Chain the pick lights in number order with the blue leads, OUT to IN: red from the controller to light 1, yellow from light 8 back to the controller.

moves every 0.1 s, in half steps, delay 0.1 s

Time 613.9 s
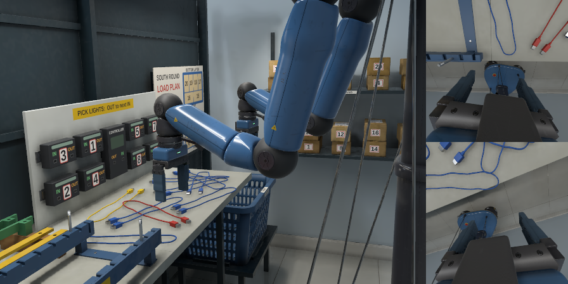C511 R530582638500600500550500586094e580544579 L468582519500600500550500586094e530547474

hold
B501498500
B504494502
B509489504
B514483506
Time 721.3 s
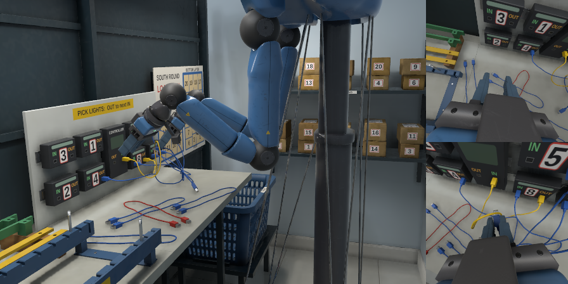C511 R442575658436577497496500600015e551563658 L430560560434571524534500594034e533565556

R471472528500536500500
R467472531500534500500
R459474532502532499500
R454478532502530499500
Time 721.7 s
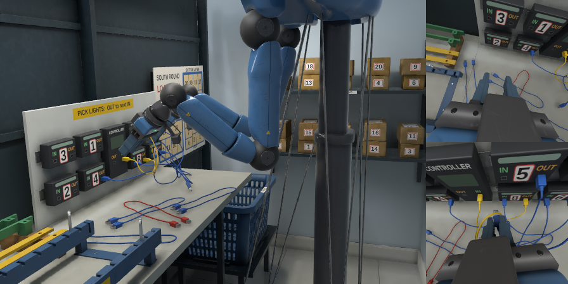C511 R435569665438577514523500597015e540560657 L430560560434571524534500594034e533565556

R459486524500520500500
R468492516500508500500
R480496510
R490498507
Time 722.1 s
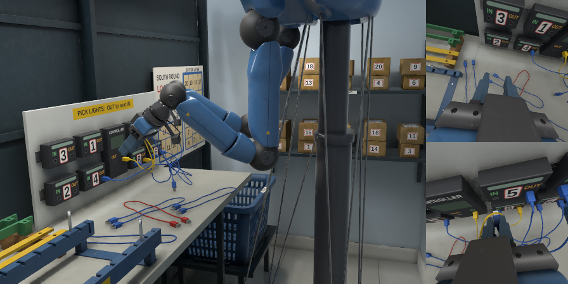C511 R426566670441577522535499594015e532557657 L430560560434571524534500594034e533565556

hold
R499498498
hold
hold
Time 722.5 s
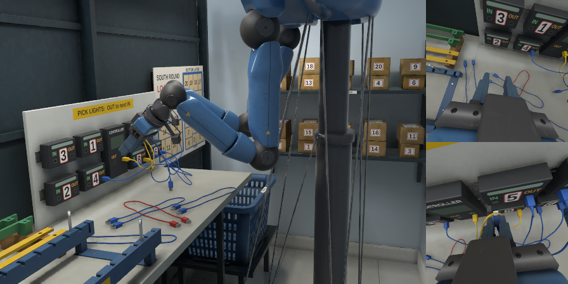C511 R425566670440577522534500594015e531557657 L430560560434571524534500594034e533565556

hold
hold
R501502502e504496499 L500492500e500494500
Re507488500 L500484500e500484500
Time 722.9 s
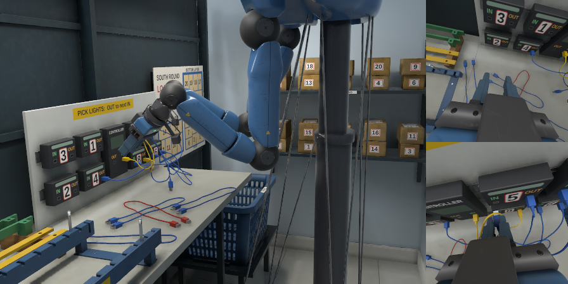C511 R425566670440577522534499594015e531557657 L430560560434571524534500594034e533565556

Re510480501 L500476500e503476501
Re512476500 L502472499e503472501
Re512472500 L502468499e503468501
Re514470500 L501464502e503464501
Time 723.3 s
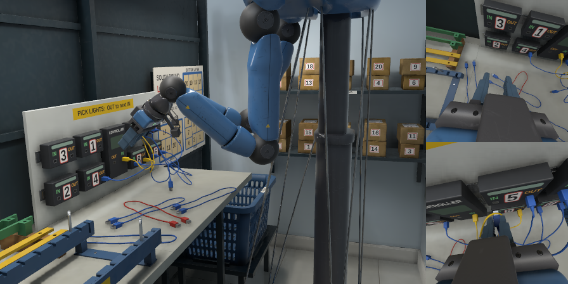C511 R425566670440577522534499594015e533553658 L430554560434571524534500594034e533560556

Re514466500 L500462500e503460501
Re514466500 L500462500e503460501
Re512466500 L500462500e503462501
Re510470501 L500466500e500466500
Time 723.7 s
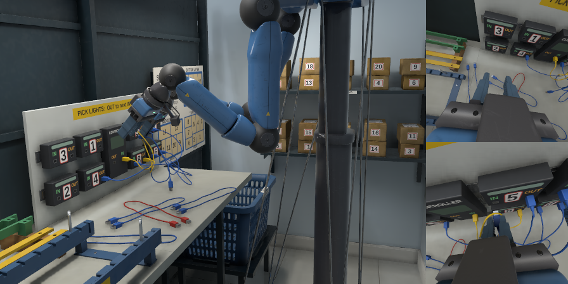C511 R425566670440577522534499594015e537544657 L430545560434571524534500594034e533549556

R502498499e507474500 L500470500e500472500
Re504478499 L500476500e500476500
L500482500e500482500
R500498500 L500490500e500490500
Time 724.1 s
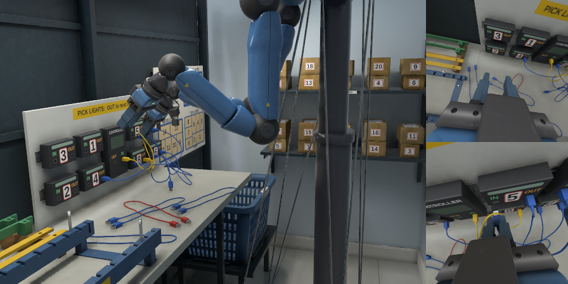C511 R425566670440577522534500594015e538539657 L430539560434571524534500594034e533544556

hold
hold
R530502490497500495500
R558508479494500487500
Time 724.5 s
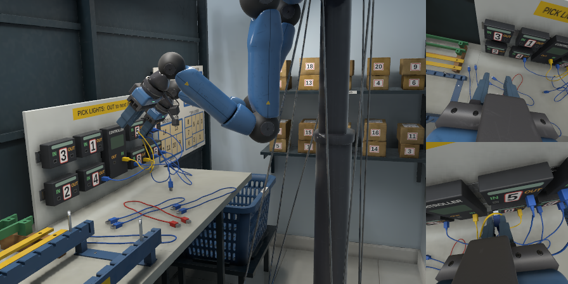C511 R426566670441578522534500594015e538538657 L430539560434571524534500594034e533543556

R556516480492500477500
R541520486489500469500
R530522490487500465500
R523524492487500465500 L498500501
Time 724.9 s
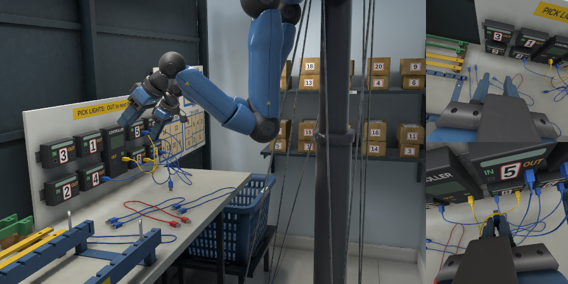C511 R438570666459590515534500594015e539539657 L430539560434571524534500594034e533543556

R521522491487500465500
R521520491487500465500
R523518492487500465500
R523518492489500464500
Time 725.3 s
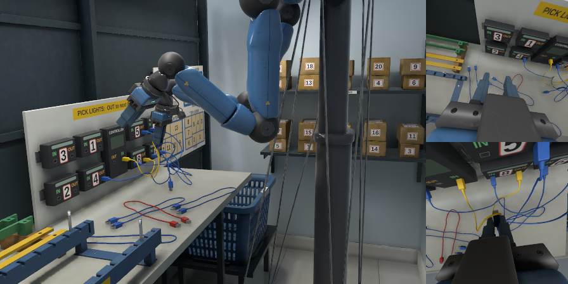C511 R442575664481598507534500594015e532536658 L430539560434571524534500594034e533543556

R523518492489500464500 L502498499
R523518492487502465500
R523518492487502465500
R522516493488500467500
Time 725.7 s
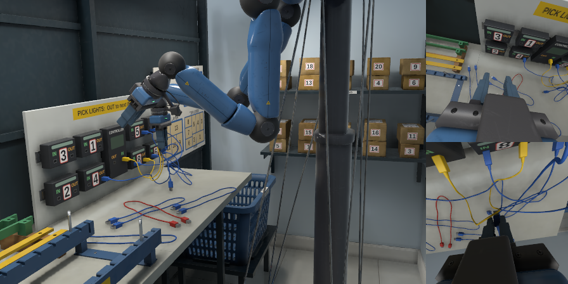C511 R448580662511599496535500594015e521530660 L430539560434571524534500594034e533543556

R512508497491500479500
R504500499
hold
hold
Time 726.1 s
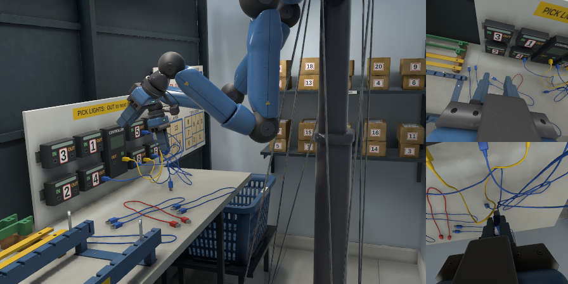C511 R449581662521598492535500594015e517528661 L430539560434571524534500594034e533543556

R512496530502500506500
R522492560505500511500
R522478560508500519500
R516460542510500527500
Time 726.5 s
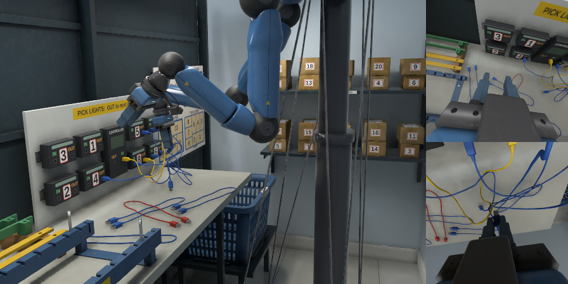C511 R453578671512599495535500594015e524532663 L430539560434571524534500594034e533543556

R508448519512500530500
R501444502512500530500
R493446493512500533500
R489450490512500533500
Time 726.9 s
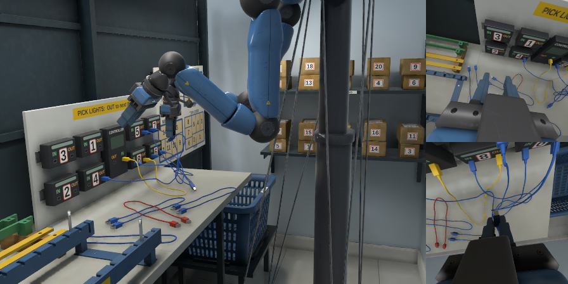C511 R454568673491600503535500594015e532536662 L430539560434571524534500594034e533543556

R479462490512500533500
R466476491512500533500
R455486489512500533500
R449492488512500533500
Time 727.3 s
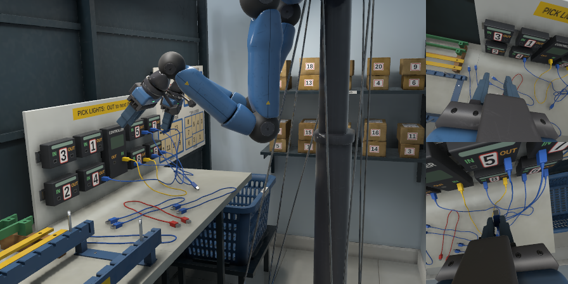C511 R446560671463592513535500594015e540539659 L430539560434571524534500594034e533543556

R445496485512500533500
R444502487512500533500
R442516495510498527500
R442528502506498517500
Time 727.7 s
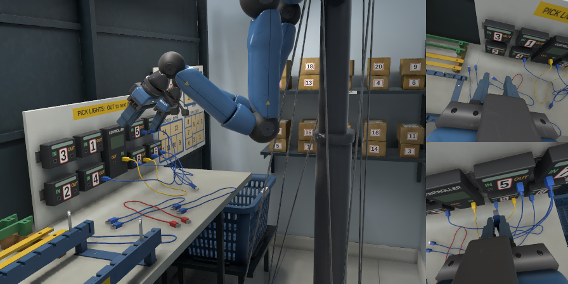C511 R434561668443580521534500594015e543540657 L430539560434571524534500594034e533543556

R453526509502500511500
R469518511
R481510508500500500500
R491502504
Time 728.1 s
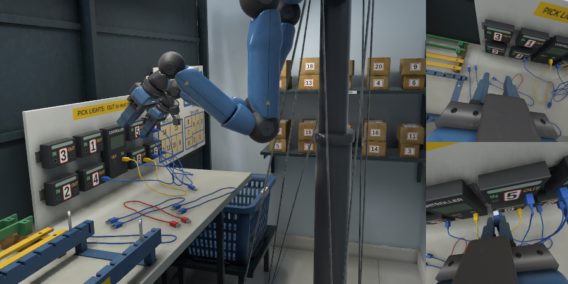C511 R426566670440577522534501594015e539539658 L430539560434571524534500594034e533543556

R497500502
hold
hold
hold
hold
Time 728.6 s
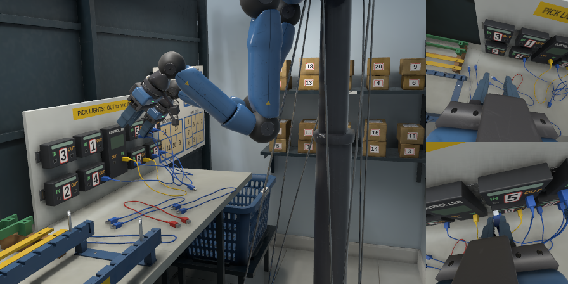C511 R425566671440577522534500594015e538538658 L430539560434571524534500594034e533543556

R492496505
R483494511501500497500
R479496511
R478500510
